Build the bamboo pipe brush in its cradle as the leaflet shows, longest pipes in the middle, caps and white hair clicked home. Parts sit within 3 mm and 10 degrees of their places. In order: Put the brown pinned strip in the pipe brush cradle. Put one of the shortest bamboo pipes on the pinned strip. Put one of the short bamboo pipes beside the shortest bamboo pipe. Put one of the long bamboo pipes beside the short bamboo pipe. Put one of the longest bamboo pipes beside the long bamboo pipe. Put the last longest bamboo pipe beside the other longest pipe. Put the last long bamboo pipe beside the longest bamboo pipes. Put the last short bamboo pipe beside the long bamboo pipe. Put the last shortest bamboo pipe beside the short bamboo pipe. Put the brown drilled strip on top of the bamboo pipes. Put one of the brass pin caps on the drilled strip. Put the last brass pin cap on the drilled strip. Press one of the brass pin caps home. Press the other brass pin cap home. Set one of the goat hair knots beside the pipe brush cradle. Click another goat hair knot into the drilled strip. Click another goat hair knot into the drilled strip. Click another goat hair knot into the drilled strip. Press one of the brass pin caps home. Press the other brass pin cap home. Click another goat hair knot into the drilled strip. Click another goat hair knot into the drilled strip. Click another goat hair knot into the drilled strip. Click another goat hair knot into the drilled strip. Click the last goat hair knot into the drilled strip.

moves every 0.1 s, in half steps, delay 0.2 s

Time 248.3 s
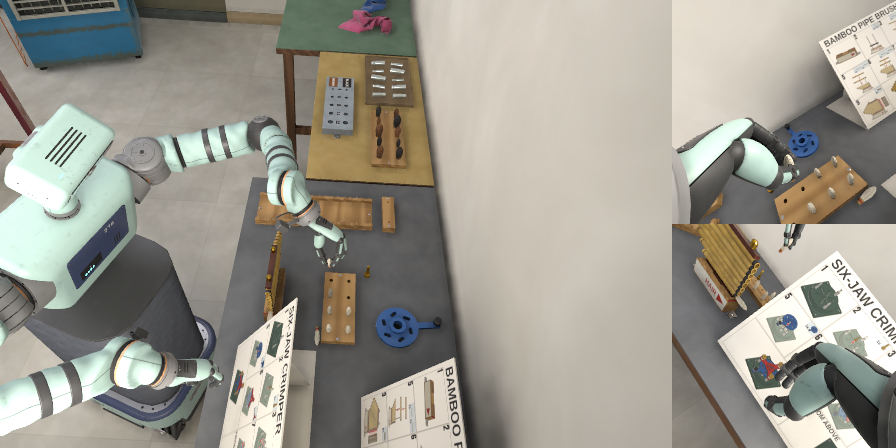C552 R443736328500600500598500518021t513522604i518556605m503556605e364663285 L506714391502594466400504507004t513469604i518454606m503452605e462695478

L395488480533508499500
L394494482532506498500
L394502482531506500500
L394512482531508500500
L404532484529506499500
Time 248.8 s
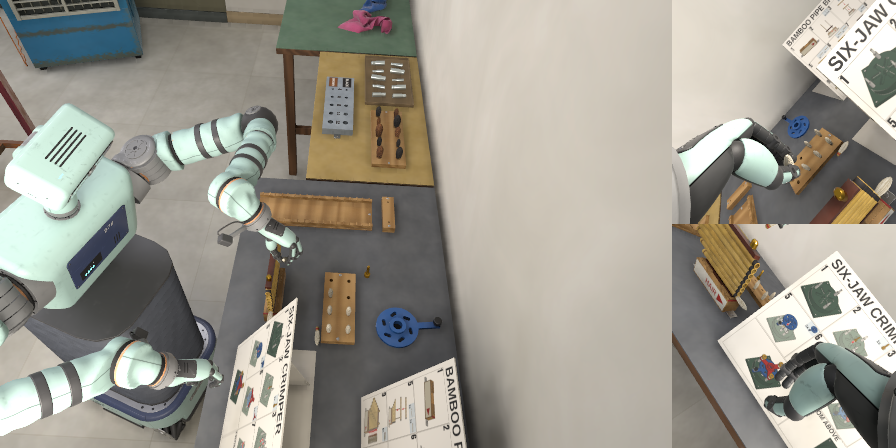C552 R443736328500600500598500518021t513522604i518556605m503556605e364663285 L479709388504600496401504515004t513469604i518454606m503452605e461679467

L423558488526504500500
L445580494521504501500t500489496m501505498
L468592499513504501500e515540456
L485600502509502501500e523564467
L491602504506502501500e521568473
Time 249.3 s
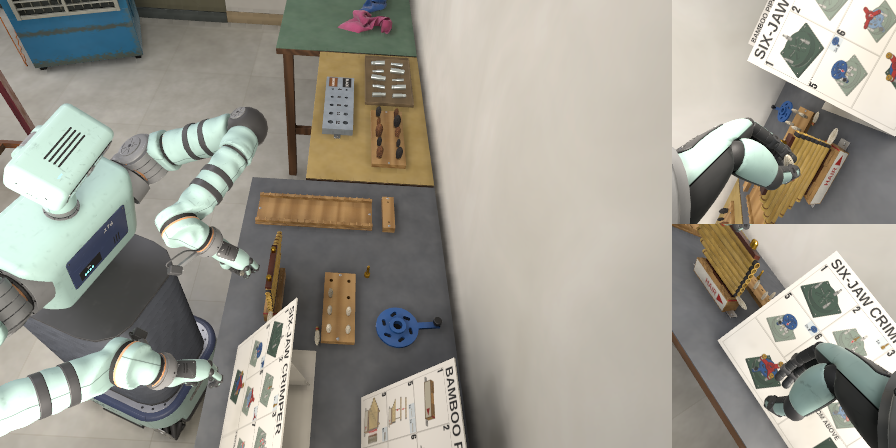C552 R443736328500600500598500517021t513522604i518556605m503556605e364663285 L457722385507597521402502521004t513469604i518454606m503452605e458669450

L491598504506502501500e517570475
L491596504507502500500e516576477
L493582503e510566480
L496562500
L497542498500500500500
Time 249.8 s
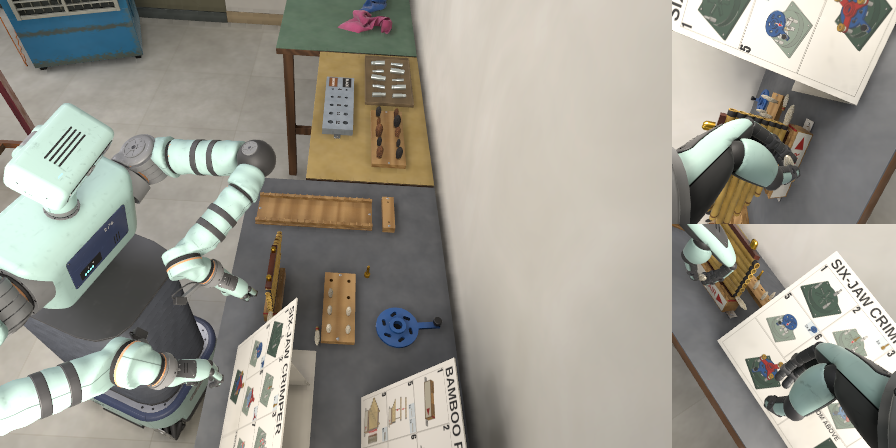C552 R443735328500600500598500517021t513522604i518556605m503556605e364663285 L454750385507595529403500523004t513470604i518454606m504452605e462686441

L495530497
L497516498
L497506501
hold
hold
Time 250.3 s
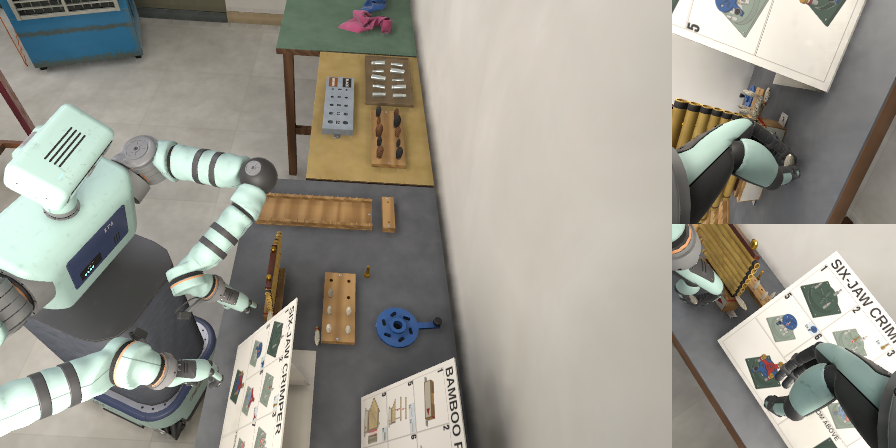C552 R443735328500600500598500518021t513522604i518556605m503556605e364663285 L454761384507595530403500523004t513470604i518455606m504452604e463694438

hold
Rt500499500i500501500m501502500 Lt500494498i500504498m500502499
Lt500499500i500501500m500501500
Lt500501500i500499500m500499500
Lt500501500i500498500m500498500
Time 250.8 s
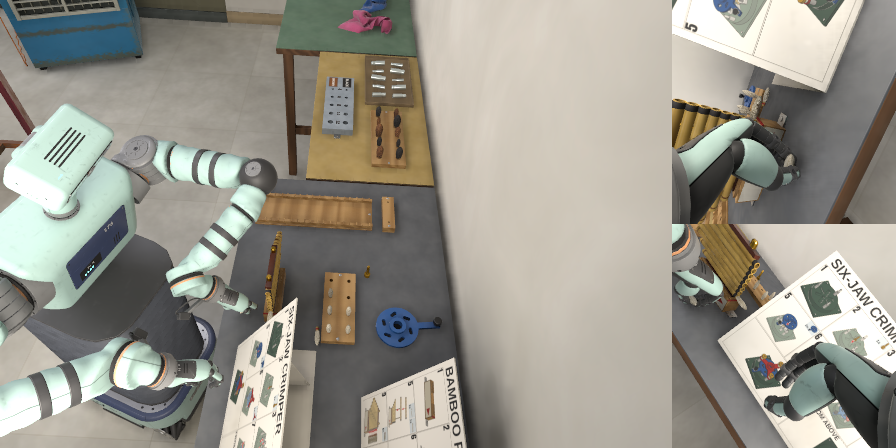C552 R443736328500600500598500518022t513522604i518556605m503556605e364663285 L454762384507595530403500524005t513471604i518455605m504452604e463695437

Lt500502500i500498500m500497500
Lt500502500i500497500m500497500
L499496502t500506500i500491500m500493501
Lt500504500m500495501
hold
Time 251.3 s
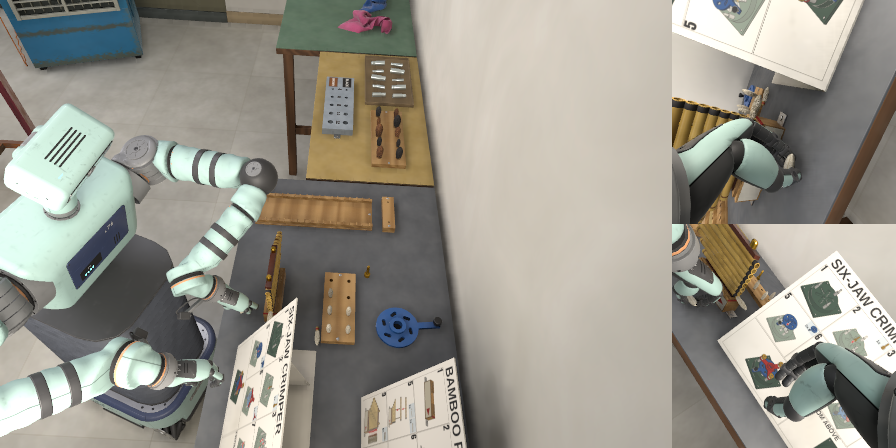C552 R443736328500600500598500518023t513521604i518557605m504558605e364663285 L454762384507595530403500523011t513474605i518451606m504448604e463695438

hold
L499484502
L499464502
L500440504499506502500e501470522
L501418510498514503500e503466544
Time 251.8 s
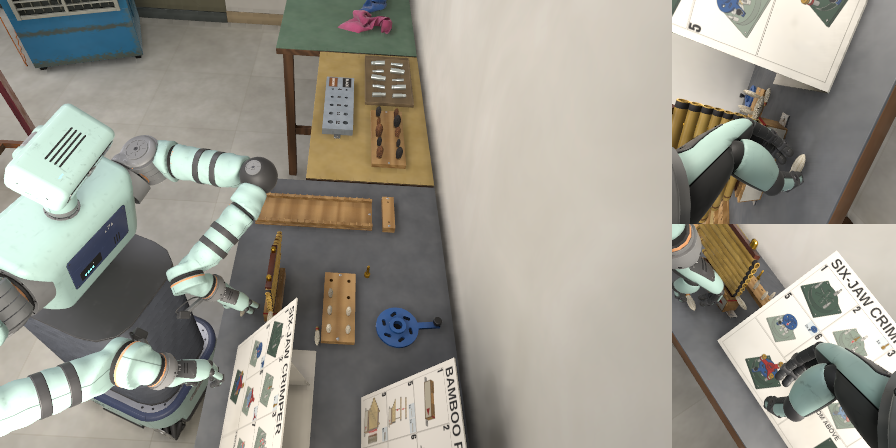C552 R443736328500600500598500518024t513521604i518557605m504558605e364663285 L454760384507595530403500523021t513477605i518444606m504444605e463694438

R501498514500502500500 L502408515496524507500e503470560
R503504533500508500500 L505408519495530509500e505482576
R508510556500512500500 L505412522495532509500e504496578
R512514576502516501500 L506412520494534510500e499498574
R514518588503520499500 L508416521492534509500e496500572
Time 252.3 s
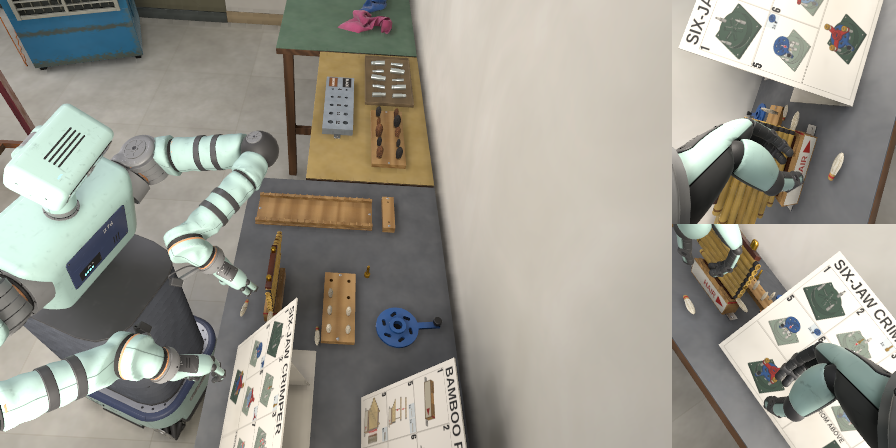C552 R444737333500600500599500513024t513521604i518557605m504558605e366662286 L455738387507597525409496542021t513477605i518444606m504444605e463685451

R514520595501522498500 L509422520492534509500e495508562
R514520595501522498500 L515436518494534510500
R515518594503522499500 L523454516494534510500
R514520593503522499500 L528470515495532509500
R513520594503522499500 L532482513495532509500
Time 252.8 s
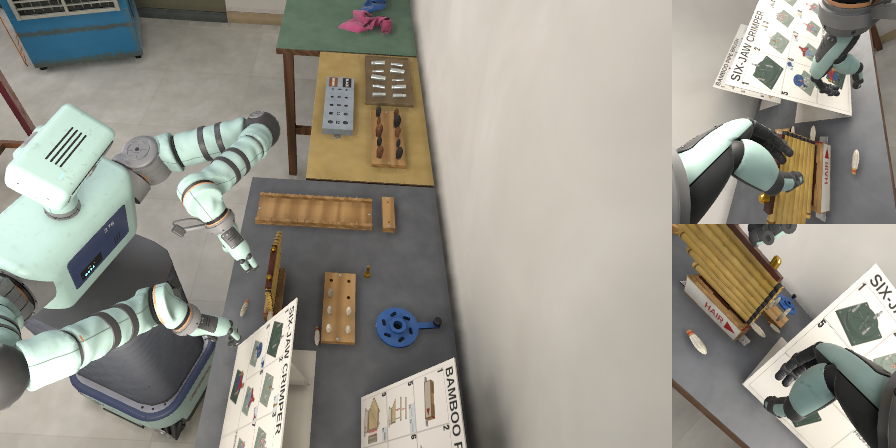C552 R449742357500600501600500494024t513521604i518557605m504558605e389658302 L458718392505599516429492570021t513477605i518444606m504444605e462685469

R513520590503522499500e558504604 L536490510494534510500
R513520583503520499500e547510599 L538494511492534509500
R508520564501514498500e535516577 L535496512493534507500
R502526534501508498500 L534500509493532507500
R500520512 L526510504494524506500
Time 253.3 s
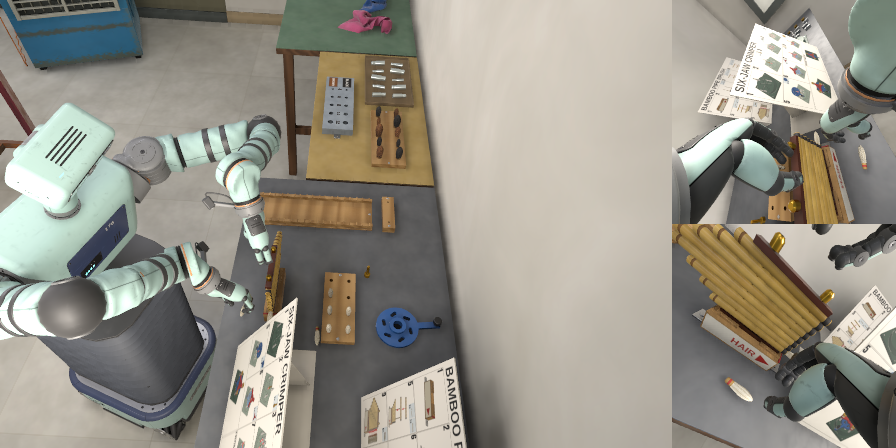C552 R453749381500600503597501475024t513521604i518557605m504558605e407658330 L468715395500600509455492589021t513477605i518444606m504444605e462696479

R499508502 L510524499499512502500
L500528500
L496524500
L497518501
L497516501e499522497
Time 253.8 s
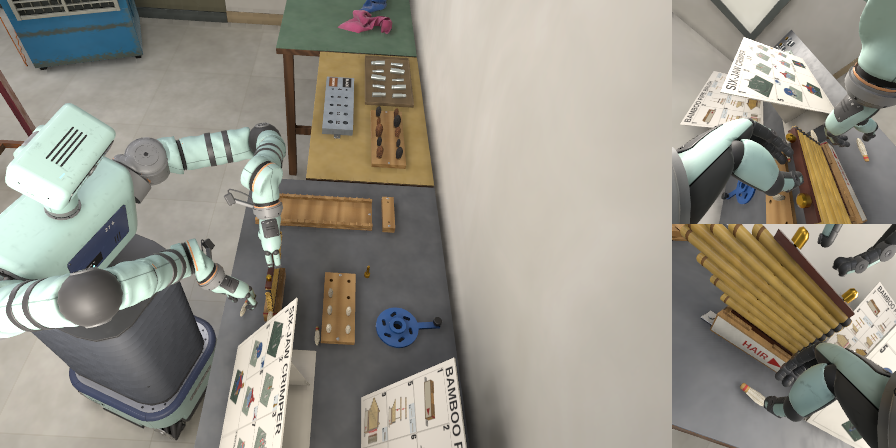C552 R454753384501600503596500472024t513521604i518557605m504558605e410661336 L473720396498600506469493595021t513477605i518444606m504444605e461704482

L497512498
L497508498
L498510499
hold
Li500497501
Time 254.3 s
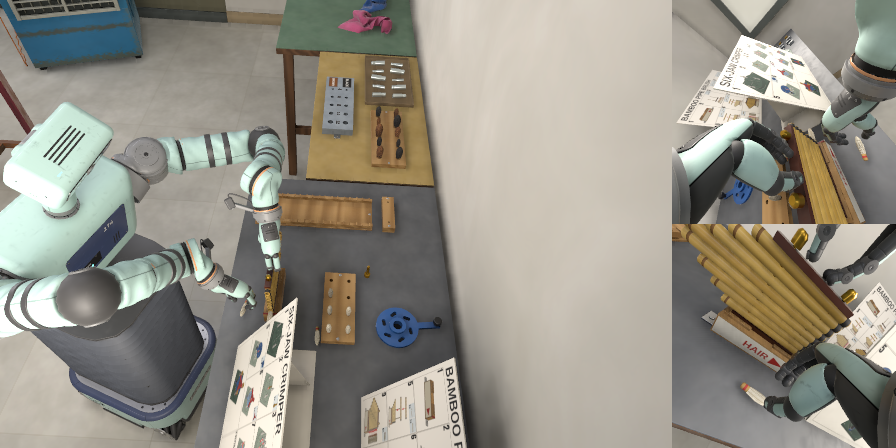C552 R454753385501600503596500472024t513521604i518557605m504558605e410661336 L473723396498600506469494595020t513477605i518446605m504444605e461708482

hold
Li500496501
Li500495501
hold
Li500495502
R499496497 Li500495502
Li500494502
Li501494502
hold
R500500500 Li501493502
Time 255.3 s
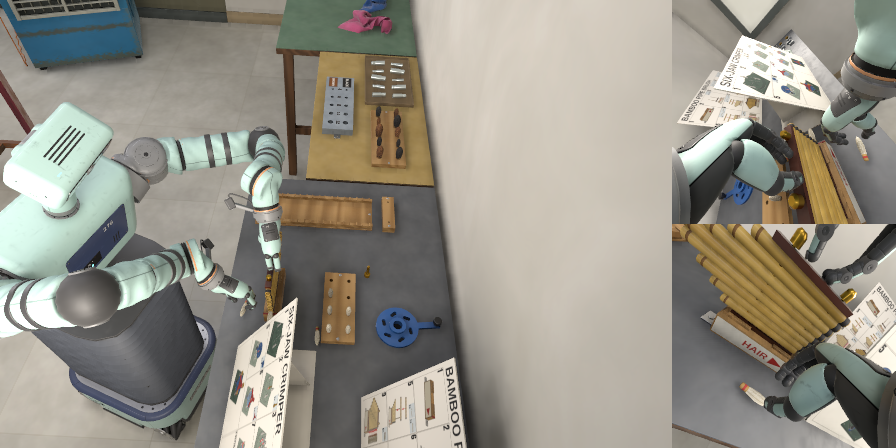C552 R454753384501600503596500472024t513521604i518557605m504558605e410661336 L473723396498600506469494595020t513477605i517446605m504444605e461708482

R497514501500496500500
R497526501500494500500
R497534501500494500500 Li500492502
R498536499
R498530499
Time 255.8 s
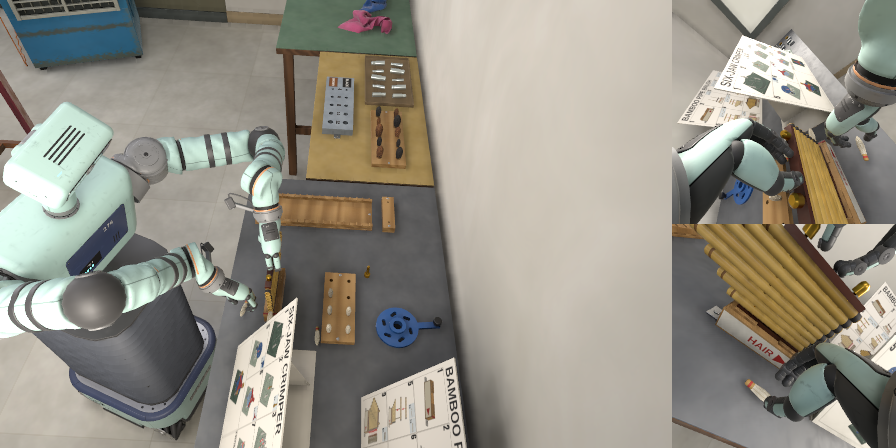C552 R454757385501600503597500475024t513521604i518557605m504558605e411663336 L473723396498600505469494595020t513477605i518445605m504444605e461708482

R498520499
R498510499 Li501491501
hold
hold
L498510499i501491502
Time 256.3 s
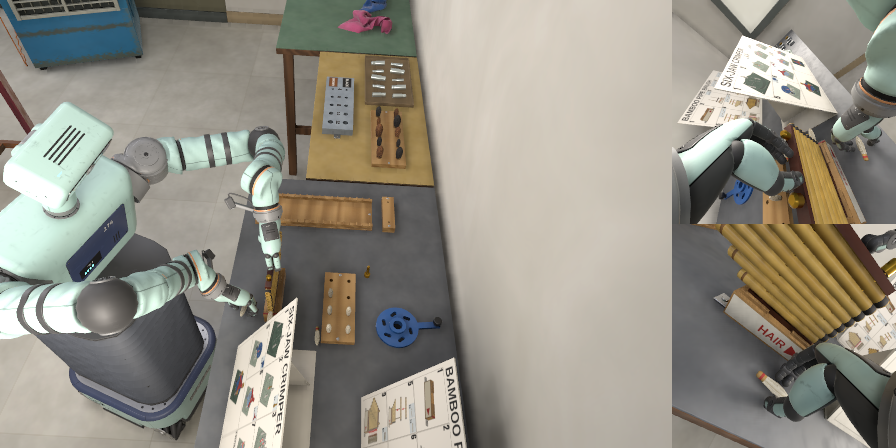C552 R453763385501600503597500476023t513521604i518557605m504558605e414669336 L473723396498600505469494595020t513477605i518445605m504444605e461708482

Rt500502500i500497500m499498500
Rt500504500i500495500m500496500
Ri500495500
Rt500504500i500495500m500496500
Rt500503500i500494500m500496500 Li501491502
Rt500503500i500494499m500496500
Rt500503500i500493499m500496500 Li501490502
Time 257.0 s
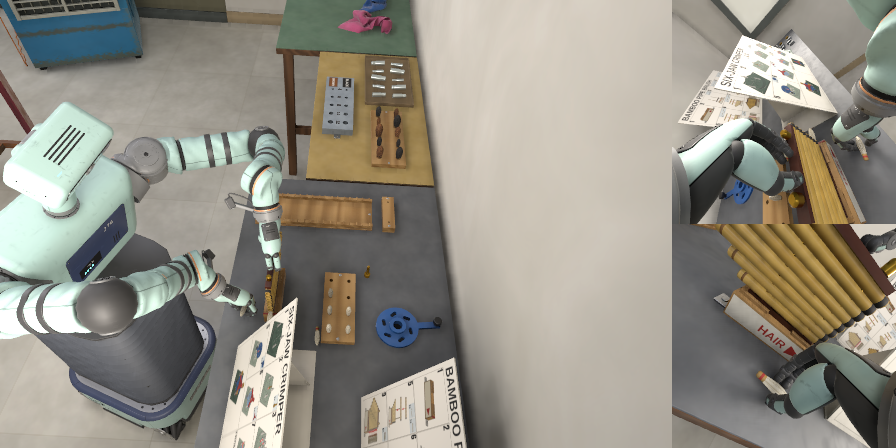C552 R453763385501600503597500476015t513526604i518553606m504553605e414669336 L473723396498600505469494595021t513477605i518445605m504444605e461708482

Rt500504500i500494499m500495500
Rt500499500i500499500
Rt499500500i500499500m500499500
Rt500505498i500496498 Li500490502
Rt501511497i499493498m500499499
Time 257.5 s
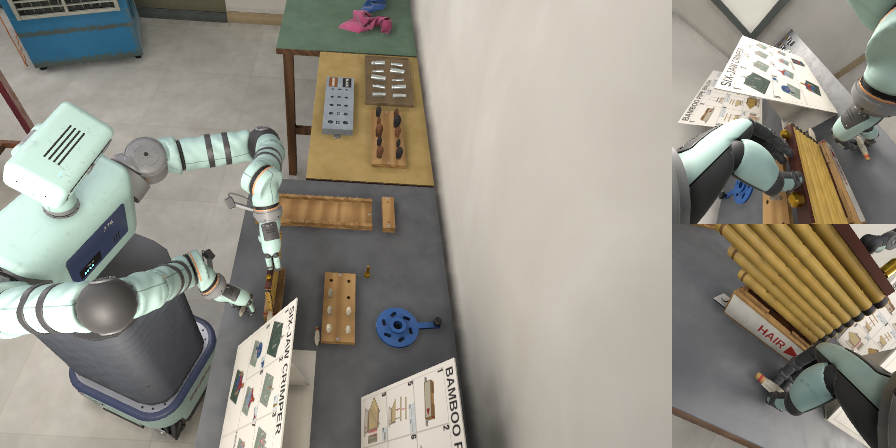C552 R453763385501600503597500476009t513527605i518548606m504549605e414669336 L473723396498600505469494595021t513477605i518444605m504444605e461708482

R498496499t501514496i499491497m500497499
R499478497m500497498
R501456491m500496498
R506436475i499491496 Li501489501
R509426459501498498500
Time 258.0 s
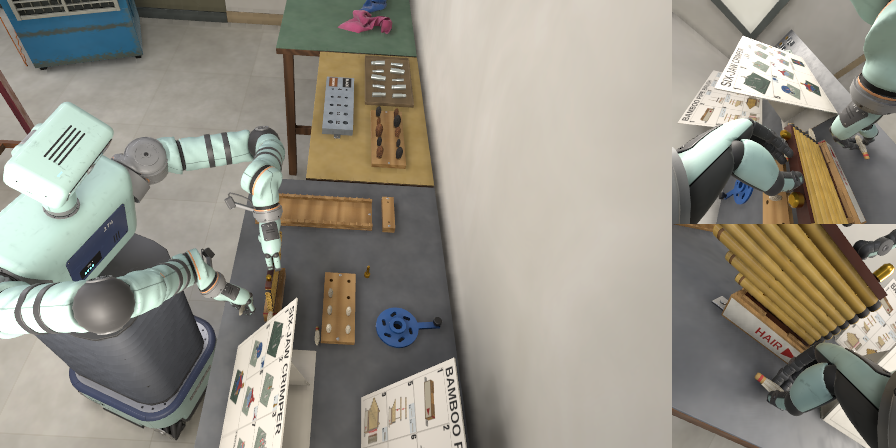C552 R453760384501600503597500476007t513529604i518548606m503549605e414668336 L473723396498600505469494595021t513477605i517444606m504444605e461708482

R516426447500496493500
R519434446499494486500
R520460460500490477500 Li501490502
R517486475499488471500
R518498483500488469500e502524473
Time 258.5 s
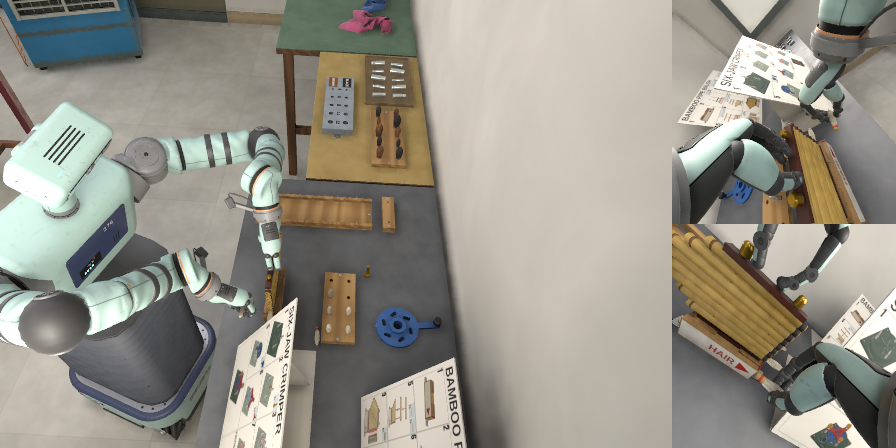C552 R457742373509600504598492480007t513528604i517547605m503548605e404657323 L473723396498600505469494595021t513477605i518444605m504444605e461708482

R518500485501488468500e504530470
R517500487502488466500e507540469
R517502487501486468500
R525510490502488471500
R531520491501490475500e515566472 Le500504496
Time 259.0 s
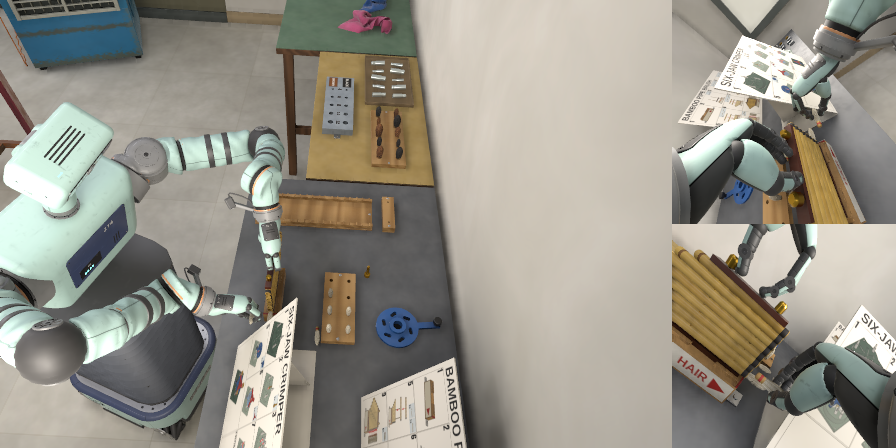C552 R463741369538592506593463491007t513528604i517547605m503548605e403664314 L473723396498600505469494595021t513477605i518444605m504444605e461708482

R529524494499494486500e515562479
R524524499e514546492
R513516501501500498500 Li501489502
hold
hold
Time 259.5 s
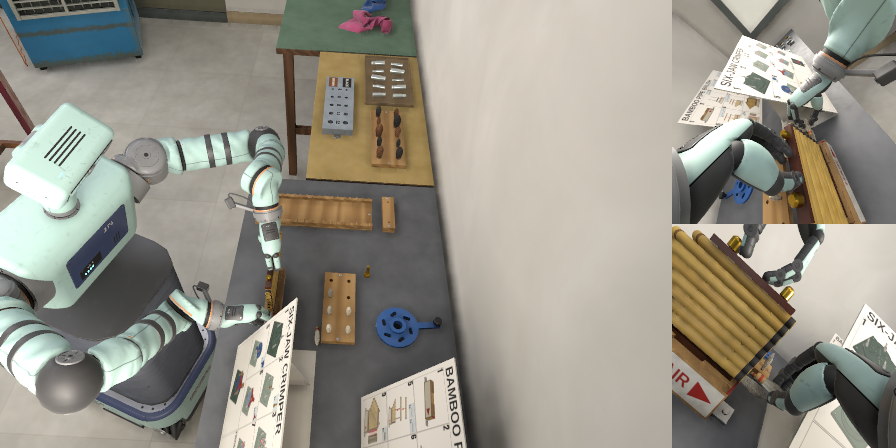C552 R471747367550586509587450497007t513528604i517547605m503548605e406677308 L473723396498600506469494595021t513477605i518444605m504444605e461708482

hold
Li501489502
hold
R501498498
R501500498
R499500497
hold
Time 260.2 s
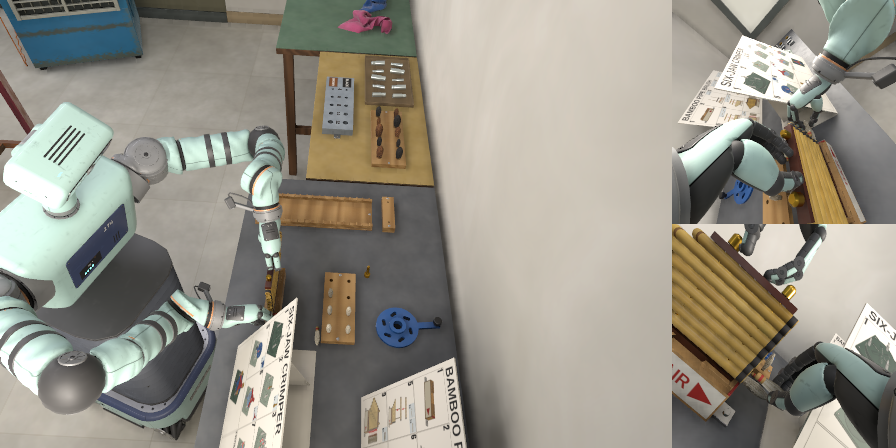C552 R472747368550586509586450497007t513528604i517547605m503548605e407679308 L473723396498600505469494595021t513477605i518444605m504444605e461708482

hold
hold
R501498503
R501498505
R499498506
R499498506
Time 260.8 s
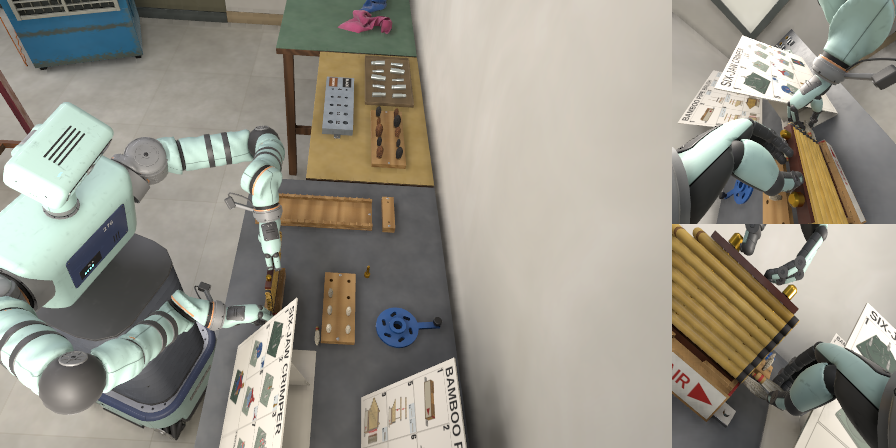C552 R472747368550586509586450497007t513528604i517547605m503548605e407679308 L473723396498600505469494595021t513477605i518444605m504444605e461708482

R499498506
R500500507
R499500509502502501500
R498500508503504499500
hold
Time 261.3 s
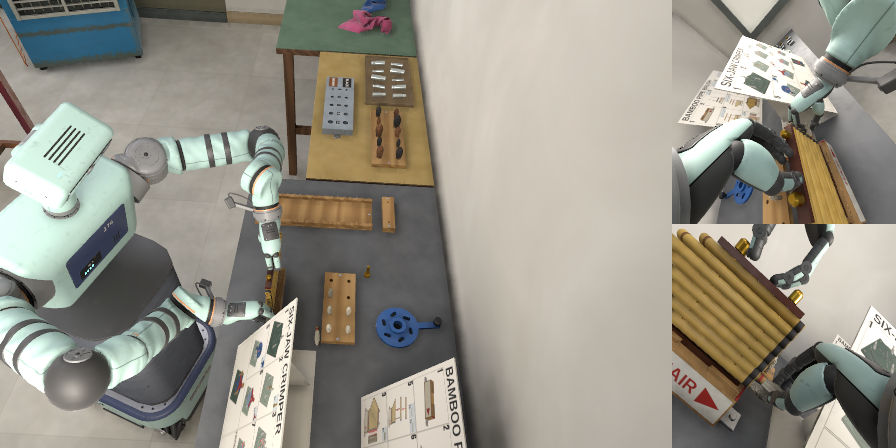C552 R472748370550586509587450497007t513528604i517547605m503548605e408679309 L473723396498600505469494595021t513477605i518444605m504444605e461708482

R500498500
Rt501512496i500491497m500498499
hold
Rt501515494i500490496m500497499
R500498500t502524490i499484493m501493498
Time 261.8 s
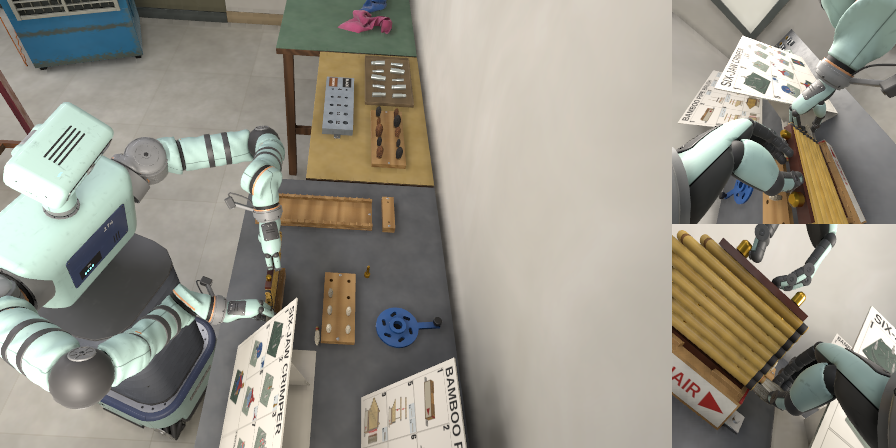C552 R472748371551586509586450495007t513528604i517548605m503548605e409680310 L473723396498600505469494595021t513477605i518444605m504444605e461708482

R499498502t503528487i499481491m501492497 Li500488502
R499498506502502501500i500480491m501491496
R499500506i502479491
R499500509i499480491
R498498511t504528486 Li501488501
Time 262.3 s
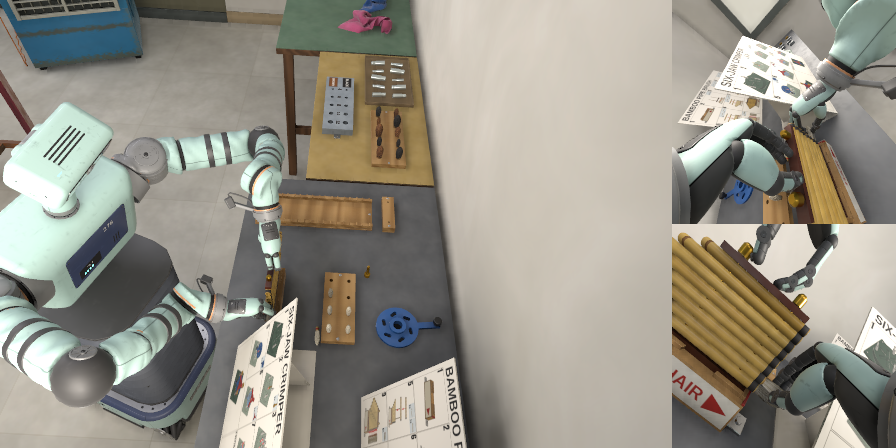C552 R472748372550586509586450494005t512529604i517547605m504548605e409680311 L473723396498600505469494595021t513477605i517444606m504444605e461708482

R499498513
R498500515
R498500515e505496510
Rt507527487i497481490m500489494 Li502485502
Li502484502
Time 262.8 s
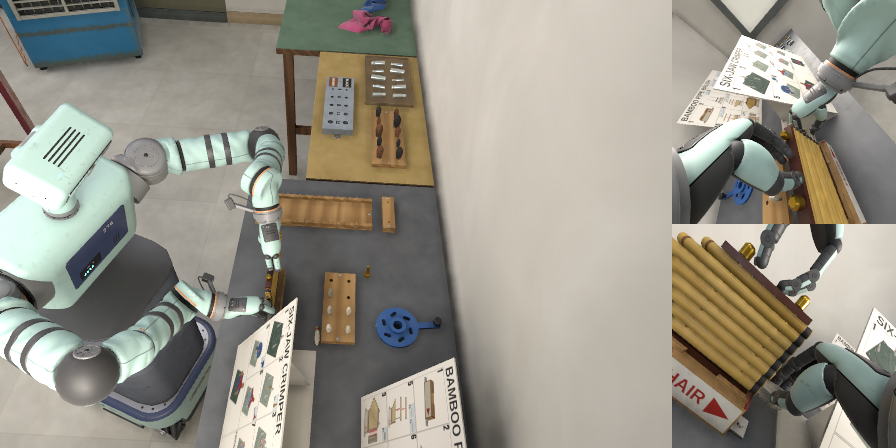C552 R472748373551586509586450493005t510530604i519547606m504549605e410681312 L473723396498600506469494595020t513477605i517446605m504444605e461708482

hold
R498500508t509527487m500490496 Li502484502
R496500502 Li502483503
R496500495
R498500492
R500500493 Li501484502
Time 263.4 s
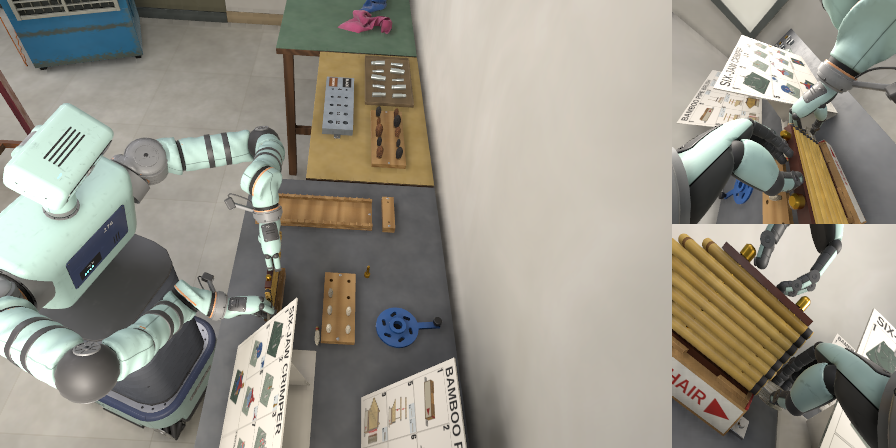C552 R472748373551586509586450493005t511530604i518546606m503548605e410680313 L473723396498600506469494595020t513477605i518445605m504444605e461708482

hold
Li501486501
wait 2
Rt503515495i499490496m501496498 Li501487501
Rt499500500i500499500m500499500
Rt500499500i500501500m500501500
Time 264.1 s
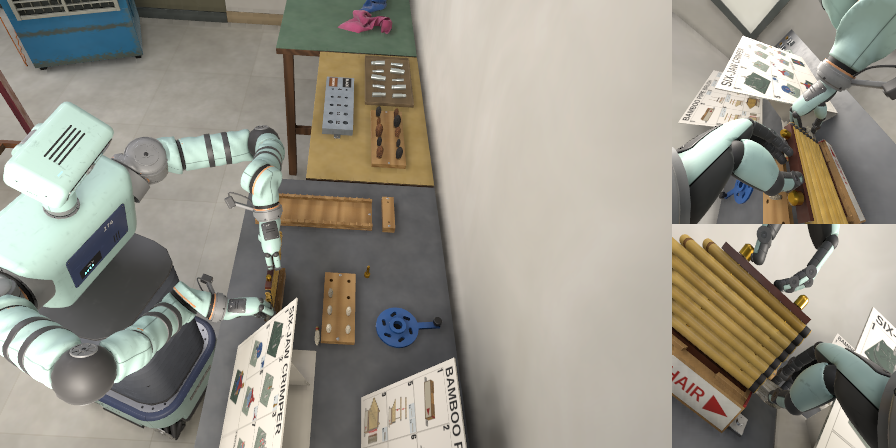C552 R472748373550586509586450494006t513529604i519547606m503548605e409680311 L473723396498600505469494595021t513478605i518443606m504444605e461708482

Rt500499500i499501500m500502500
Rt500499499i500502499m500502499
Rt500498500i500502500m500503500 Li501487501
R499498497t500493500i500508499m500507500
Ri499507499
Rt500497500i499505500m501504500
hold
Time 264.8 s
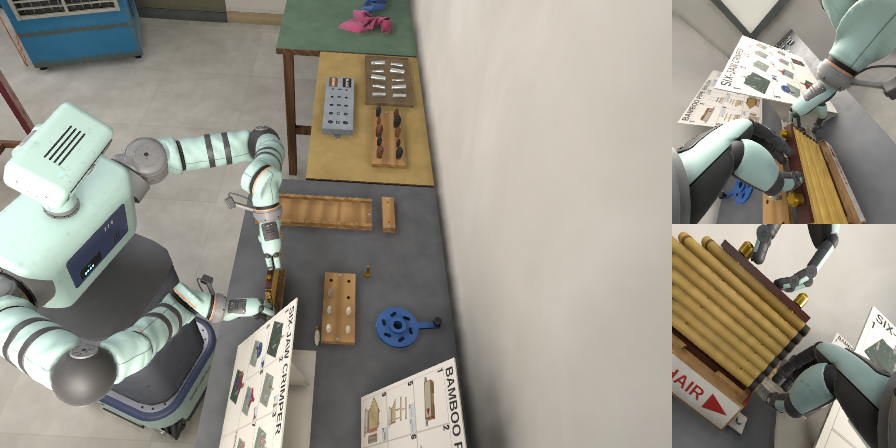C552 R472748372550586509586450494014t513525604i519552606m503552605e409680311 L473723396498600505469494595021t512478605i518444605m504444605e461708482

R492488498 L498498499
R483472494 L499474497502500501500
R467456485e475466483 L508462498497494505500
R449446469e460456466 L526464504489486510500i499506500
R439450453e443458451 L539478510484480514500i499511499
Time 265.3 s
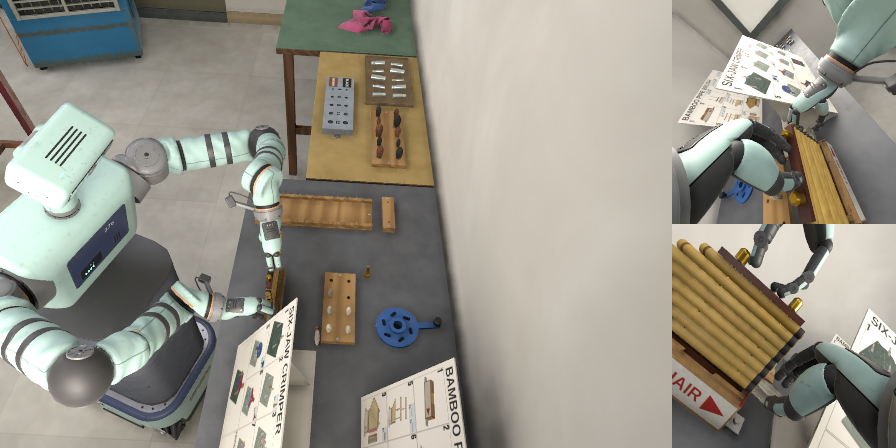C552 R470745372550586509587450494022t513522604i518557606m504556605e408678310 L473721396497600506469494595026t513478605i519433606m504444605e461706482

R437460438498498503500e426464436 L548498510482476517500i499511499
R443474428497496512500e412468432 L551510508481476519500i500507499
R455484423494492522500e407464445 L551510508481476519500
R467494428489490529500 L549512509481476519500
R472500434490488531500 L548512510480474518500
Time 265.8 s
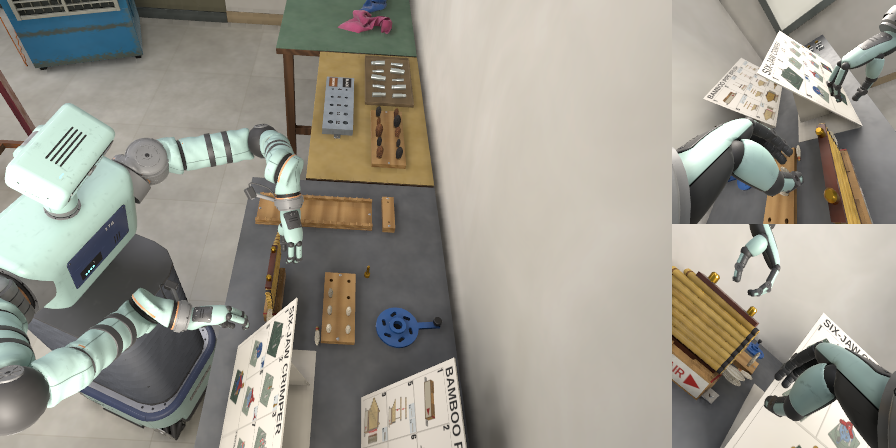C552 R455734358547588509588453496022t513522604i518557606m504556605e390667296 L484717398483598490452501588022t512478605i518442606m504444605e460708485

R478502437492488533500 L549514511480474518500
R481500439490488531500e453472497 L550518510481474516500
R482500442490488531500e463480499 L549526509482476517500
R482500445491490530500e474486500 L543536510481476519500
R486500454493492524500e486494501 L537550509480474518500
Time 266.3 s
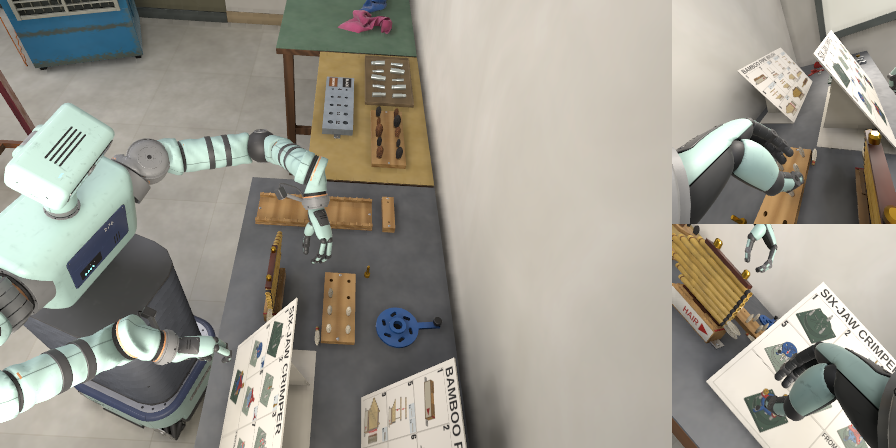C552 R447735339520598505597480509021t513522604i518557606m504556605e370659290 L498721399470590467432505574021t512478605i518444605m504444605e458715487

R488500467494492517500e494498499 L535564508480474518500
R491500480495494511500e502500501 L531574507481476516500
Re506500501 L526582507482478517500
L520576505484480514500
L514554504489484510500
